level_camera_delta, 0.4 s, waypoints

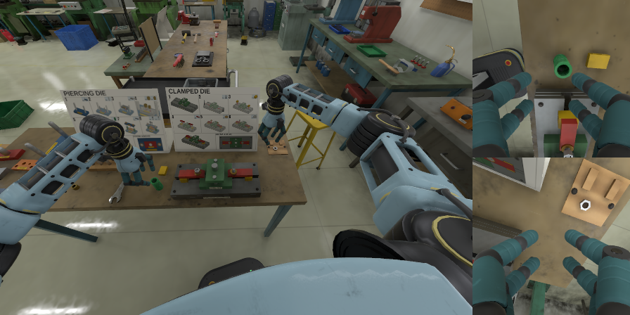R 149 490 486, 2 100 -9, 93 1 38, 29, tips 19 -22 131, 19 23 131, -19 22 131, -19 -22 131. L -331 490 297, 1 100 1, -3 -1 100, 44, tips 19 30 130, 19 -30 131, -19 -30 131, -19 30 130. Base. Camera 623, 0 79 61, 100 0 0

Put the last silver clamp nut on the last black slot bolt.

R565561533502480499499i500500500m500500500r500500500 L500500500500500500501t500500500i500500500m500500500r500500500 B500500500
